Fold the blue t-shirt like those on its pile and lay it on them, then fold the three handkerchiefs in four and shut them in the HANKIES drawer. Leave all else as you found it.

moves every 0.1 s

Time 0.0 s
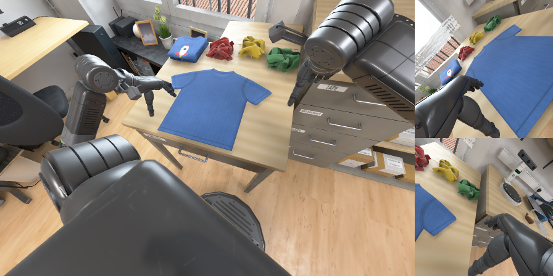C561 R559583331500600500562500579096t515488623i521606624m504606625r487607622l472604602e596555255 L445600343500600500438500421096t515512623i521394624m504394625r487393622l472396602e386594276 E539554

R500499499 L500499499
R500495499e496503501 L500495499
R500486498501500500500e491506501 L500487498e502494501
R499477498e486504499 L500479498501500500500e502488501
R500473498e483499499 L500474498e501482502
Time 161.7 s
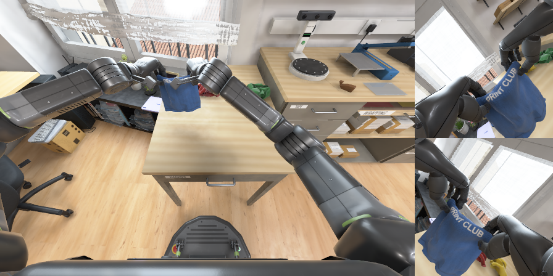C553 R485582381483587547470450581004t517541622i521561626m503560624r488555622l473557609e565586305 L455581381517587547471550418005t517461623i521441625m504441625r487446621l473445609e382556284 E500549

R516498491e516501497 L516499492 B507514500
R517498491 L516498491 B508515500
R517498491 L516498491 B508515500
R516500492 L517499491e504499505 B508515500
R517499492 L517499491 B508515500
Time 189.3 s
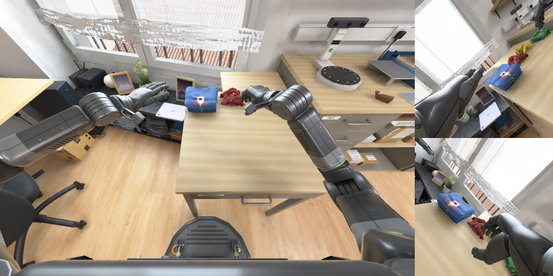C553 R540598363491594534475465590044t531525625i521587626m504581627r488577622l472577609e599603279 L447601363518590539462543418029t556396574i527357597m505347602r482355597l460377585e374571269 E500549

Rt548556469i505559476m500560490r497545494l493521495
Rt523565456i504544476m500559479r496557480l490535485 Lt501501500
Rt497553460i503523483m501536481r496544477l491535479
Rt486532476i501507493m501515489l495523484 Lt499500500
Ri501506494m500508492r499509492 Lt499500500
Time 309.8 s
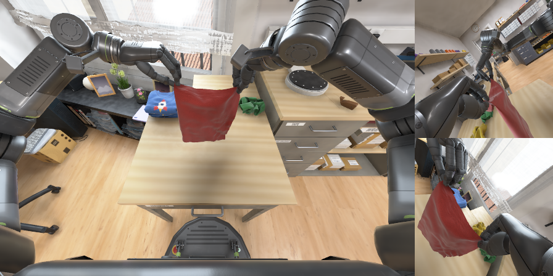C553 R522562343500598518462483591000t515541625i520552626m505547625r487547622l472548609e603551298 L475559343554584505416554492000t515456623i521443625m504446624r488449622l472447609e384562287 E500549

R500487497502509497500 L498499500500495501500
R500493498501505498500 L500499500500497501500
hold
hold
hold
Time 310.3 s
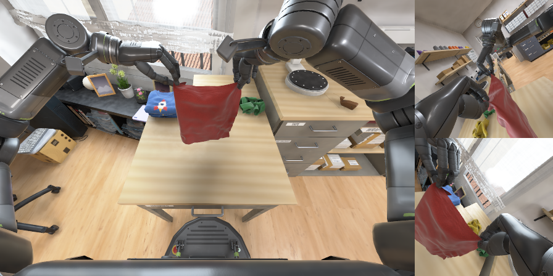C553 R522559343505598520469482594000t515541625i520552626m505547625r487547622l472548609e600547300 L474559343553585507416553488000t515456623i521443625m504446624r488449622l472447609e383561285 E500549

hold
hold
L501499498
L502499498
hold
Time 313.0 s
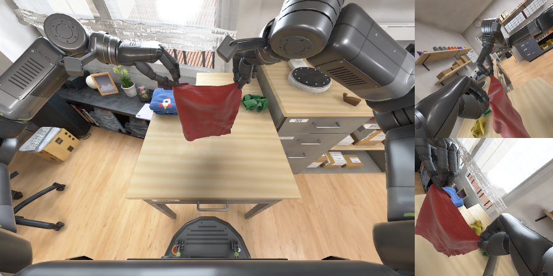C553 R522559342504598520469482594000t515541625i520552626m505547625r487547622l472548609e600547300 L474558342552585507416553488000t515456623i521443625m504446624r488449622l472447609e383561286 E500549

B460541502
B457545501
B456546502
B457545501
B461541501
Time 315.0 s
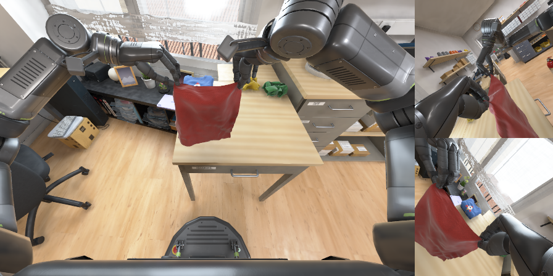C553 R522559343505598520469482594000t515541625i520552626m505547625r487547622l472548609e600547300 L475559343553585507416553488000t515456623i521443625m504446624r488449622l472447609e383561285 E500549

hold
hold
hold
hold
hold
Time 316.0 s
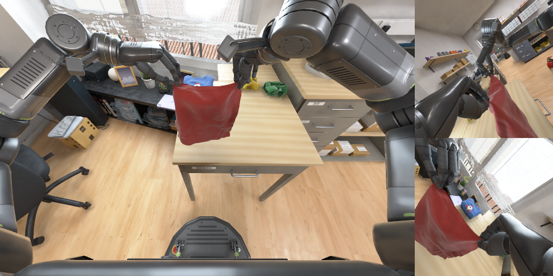C553 R522559343505598520469482593000t515541625i520552626m505547625r487547622l472548609e600547300 L475559343553585508416553487000t515456623i521443625m504446624r488449622l472447609e383561286 E500549

R497502517 L497502516500492501500
R495504526501500500500 L495504526500488501500
R494505532 L494505532500485501500
R494506535502500501500 L494505534500484501500
R494507534 L495506532500484501500
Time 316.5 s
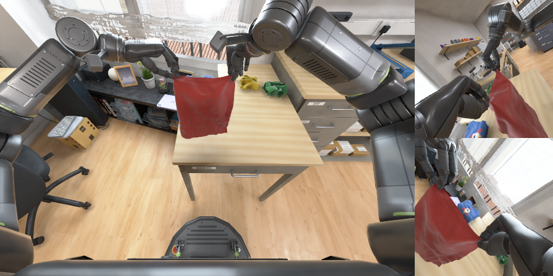C553 R519562359504598521469481593000t515541625i520552626m505547625r487547622l472548609e595550303 L472562359548586519421551467000t515456623i521443625m504446624r488449622l472447609e384560287 E500549

R495507532 L496507531500483501500e503492504
R496507532502501500500 L496507531500483502500
R497508532503501501500 L496507531500484502500
R497509533 L497508532500486501500
R497509535503500501500e487503506 L498509535500487501500
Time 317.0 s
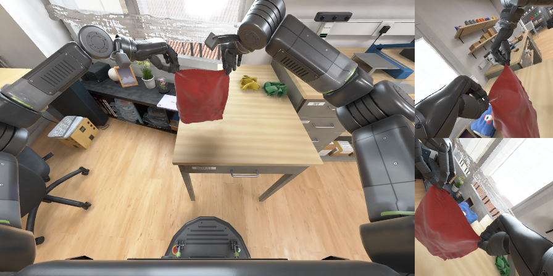C553 R517566377503597523470479593000t515541625i520552626m505547625r487547622l472548609e588553306 L469567377539587530432549446000t515456623i521443625m504446624r488449622l472447609e387557290 E500549

R497509535503500501500 L498509536500487501500
R498510534503500501500 L498510534500487501500
R498511531503500501500 L498510530500487501500e515494513
R499512524504500501500 L499511524500487501500
R500513515504500501500 L500512516500487501500
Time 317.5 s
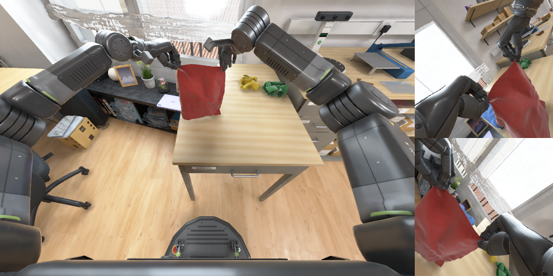C553 R515573393502596528470474592000t515541625i520552626m505547625r487547622l472548609e581555308 L467573393530588537446548431000t515456623i521443625m504446624r488449622l472447609e395555296 E500549

R500516503505500502500 L501516503500487501500
R500519493506500503500 L502518492501488500500
R501521484507500504500 L501521484502488499500
R501522479507499504500 L501523479503488499500
R501522477506499503500 L501522478503491499500
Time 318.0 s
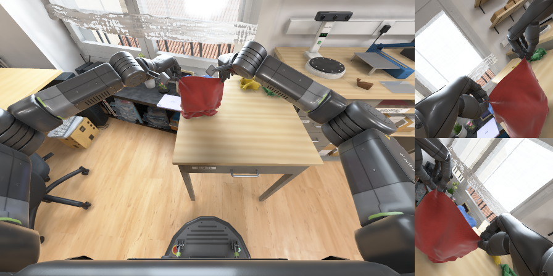C553 R515584388497592538471462588000t515541625i520552626m505547625r487547622l472548609e587565305 L467584388522587545462550422000t515456623i521443625m504446624r488449622l472447609e392560293 E500549

R501521478505500502500e516517489 L500520479503494499500
R501520479504500502500 L500519480502496499500
R501520479504500502500 L500520479502497499500
R501520477504500502500 L501519478502497499500
R500519476504500502500 L500519477502497499500
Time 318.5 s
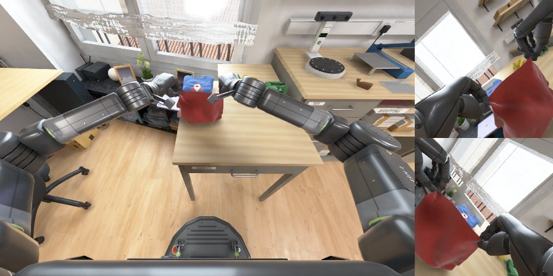C553 R515595377493589546473454585000t515540625i520552626m505547625r487547622l472548609e595574299 L467594378520584550468554422000t515455623i521443625m504446624r488449622l472447609e387571287 E500549

R501520475504500502500 L501519475502497499500e494517487
R501520475505499502500 L501520475503497499500e494517486
R501520475505499502500 L501520475503497499500
R500521474504499502500 L501521474503497499500
R500522473504499503500e509518483 L500521473503497499500
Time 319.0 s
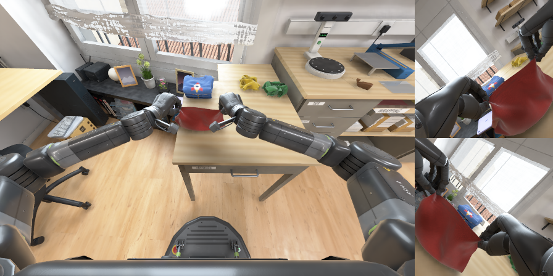C553 R515606365489584553474446580000t515540625i520551626m505547625r487547622l472548609e600585291 L467605365519581555474559423000t515455623i521443625m504446624r488449622l472447609e384581279 E500549

R501521473504500503500e509517482 L500521473503497499500
R501521472504500502500e508518481 L500522472504497499500
R500520473504499502500e507518481 L501520473504497499500
R500513482 L501513482
hold
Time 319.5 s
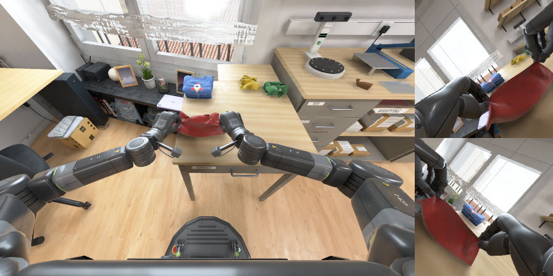C553 R515615354486580558475441576000t514540625i520550626m505547625r487547622l472548609e604594283 L467615354518578561478563426000t515455623i521443625m504446624r488449622l472447609e383591270 E500549

hold
R501500500500500500500
hold
hold
hold
hold
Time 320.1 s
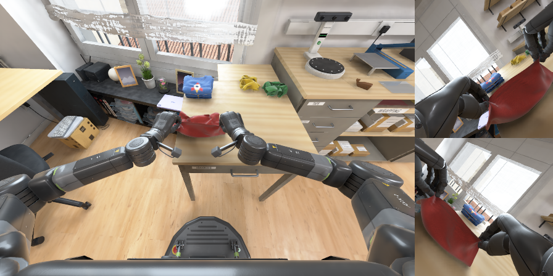C553 R515615353486580558475441577000t514540625i520550626m505547625r487547622l472548609e604594282 L467615354518578560478563425000t515455623i521443625m504446624r488449622l472447609e383591270 E500549

R500502491501500501500 L500501490501499500500
R501504481 L500504480
R501507470502500501500 L500507470502499499500
R502509465503499501500e508510482 L500509466503498499500e495508481
R501511464503499502500e508510480 L500511465503498499500
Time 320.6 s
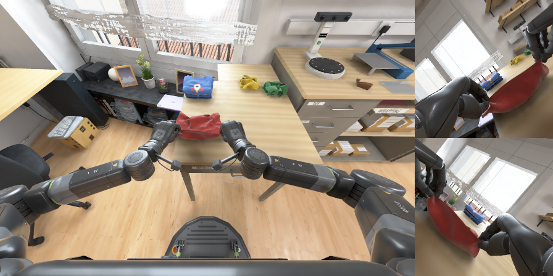C553 R515618343484579560476438575000t514540625i520550626m505547625r487547622l472548609e607598276 L467618343517576563480565427000t515455623i521443625m504446624r488449622l472447609e381594264 E500549

R501511468503499502500e506510480 L500511468503498500500
R501512471503499502500e505511480 L500512470502498500500
R501512472503500502500e505511480 L501512472502498499500
R501511474504500502500e504510481 L501511475503498499500
R501512476504499502500 L500512476
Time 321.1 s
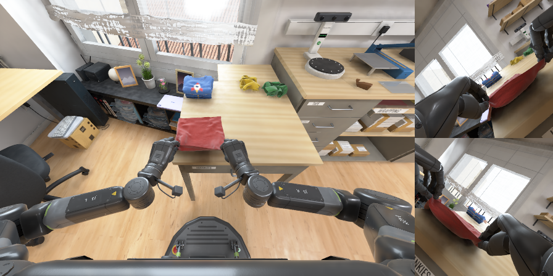C553 R516624327481574564478433570000t514541625i520550626m505547625r487547622l472548609e609603266 L467624328516572567484569429000t515455623i521443625m504446624r488449622l472447609e380598254 E500549

R501513480504499502500 L500513480502499500500
R500514484503500502500 L500513484502498500500
R500515487502500501500 L500515487502499500500
R500515490 L500515490
R500513493501500500500 L500513494501500500500
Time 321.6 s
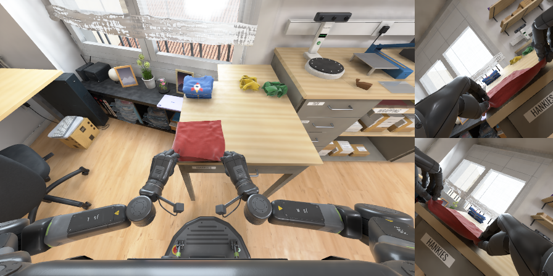C553 R516631319478570568479429567000t514540625i520550626m505547625r487547622l472548609e610607258 L467631320515570570485571432000t514455623i521443625m504446624r488449622l472447609e380602248 E500549

R500510496 L501510497
R501506499 L500506498
hold
hold
L500500501
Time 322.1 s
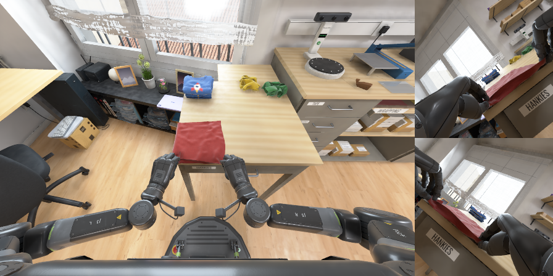C553 R516634318478570568479428566000t514540625i520550625m505548625r487547622l472548609e610608257 L467634318515570570485572432000t514455623i521443625m504446624r488449622l472447609e381603247 E500549

hold
hold
R500500501 L500499502
R500500502 L500500503
hold
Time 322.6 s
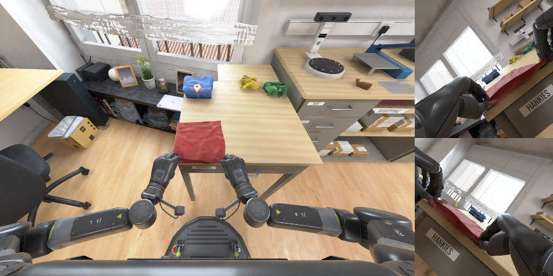C553 R516634319478570568479428566000t514540625i520550625m505548625r487547622l472548609e610608257 L467634319515570570485572432000t514455623i521443625m504446624r488449622l472447609e381603247 E500549

hold
hold
R505500499501500500500 L504500499
R510501497502500501500 L509501498
R512502496 L511501498
R511502497501500500500e509492497 L510501499
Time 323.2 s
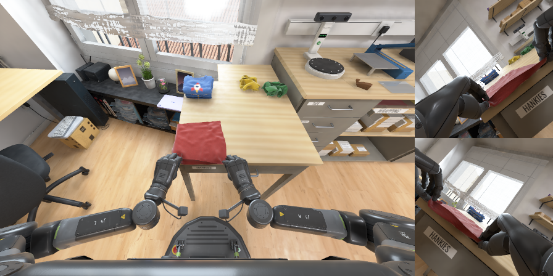C553 R519635318478568570479427565000t514540625i520550625m505548625r487547622l472548609e612607255 L470635318515570570485572432000t514455623i521443625m504446624r488449622l472447609e383605247 E500549

R508501498501500500500 L507501499
R505500499502500500500 L504501499500500499500t502492497
L501500499501500499500t502496498i500506498m501500500r499499500l500498500
R501500500 L500500499502500499500t501504500i500502499m500497501r499495500l500495500
L500500498502500500500t501512502i500496500m500492502r500492500l500492500
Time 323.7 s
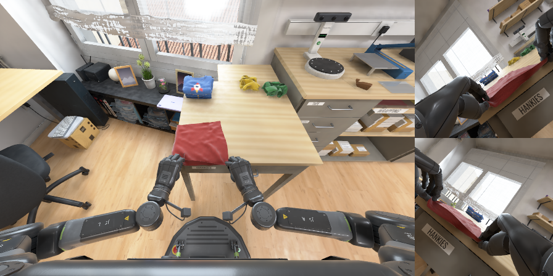C553 R521635317478567571479426564000t514541625i520550625m505548625r487547622l472548609e614605254 L472635318516568571486573433000t514456622i521444625m504446624r487448621l472446609e385607247 E500549

L500500498502500500500t501510502i500498500m500495501
L500499498503500499500t500513502i500491501m500492501r500491500l500492500
L500499498503500499500t500504500i500497500m500498500r500496500l500496500
L499499497503500499500t500507500i500493500m500493500r500492500l500492500
L498499497503500499500t500501500i500499500m500499500r500498500l501497500
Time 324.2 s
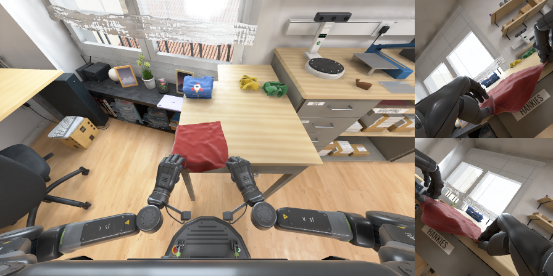C553 R521635317478567571479426564000t513540625i520550625m505548625r487547622l472548609e614605254 L472635317516565575487576437017t515469624i521437625m504437625r487437621l472436609e385608246 E500549

L498499496503500500500t500506500i500494500m500493500r500493500l501493500e498498500
L498499495503500500500t500502500i500498500m500498500r500498500l500498500
L497498494503500499500t500507500i500493500m500493500r500493500l500493500
L496499492503500499500t500502500i500498500m500499500r500499500l500498500
L495498491504500499500t500507500i500494500m500494500r500494500l500493500
